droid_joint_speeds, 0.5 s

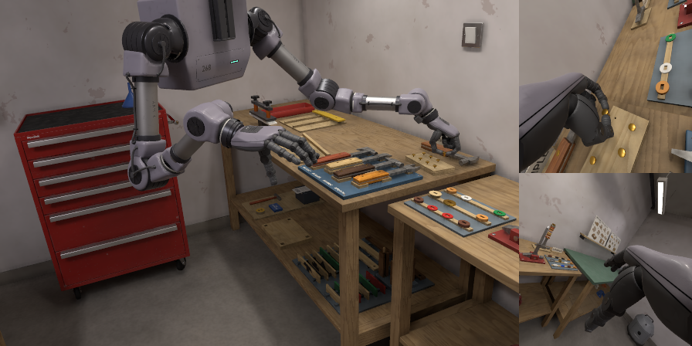R joints -5 12 136 18 -59 3, 494 -250 276, 53 18 -83, 82 13 56, 96, tips 15 -12 123, 26 105 124, 5 106 125, -16 106 122, -40 102 103. L joints 27 28 58 24 -52 2, 590 553 60, 0 0 -100, -96 -28 0, 2, tips 16 -33 108, 22 -56 110, 5 -43 68, -11 -40 61, -27 -37 55. Torso joints 600. Base. Camera 987 -949 606, -60 71 -36, 78 61 -8

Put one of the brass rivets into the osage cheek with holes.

[0.00, 0.00, 0.00, 0.00, 0.00, 0.00, 0.00, 0.000, 0.000, 0.000, 0.000, 0.000, 0.000, 0.000, 0.000, 0.000, 0.000, 0.000, 0.000, 0.000, 0.000, 0.000, -0.69, -0.06, 1.13, -0.28, -0.38, 0.57, 1.00, 0.000, 0.000, 0.000, 0.000, 0.000, 0.000, 0.000, 0.000, -0.006, 0.000, -0.002, -0.006, 0.000, -0.002, -0.005, 0.000, 0.000, 0.000, 0.000]
